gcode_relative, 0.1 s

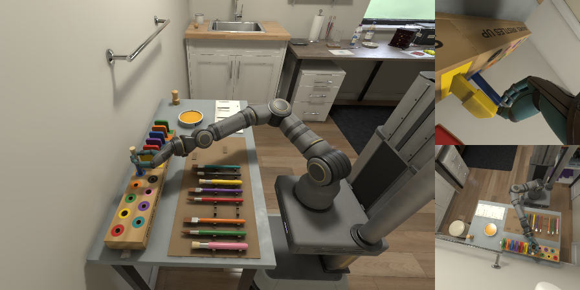R 683 15 126, 99 -13 1, 13 99 -3, 10, tips 13 28 104, 19 51 105, 5 51 105. Base. Camera 424 461 577, 1 -75 -66, -100 -2 1

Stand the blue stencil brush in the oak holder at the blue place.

G91 G1 X0.0 Y0.0 Z0.0 A0.0 B0.0 C0.0 S0.0
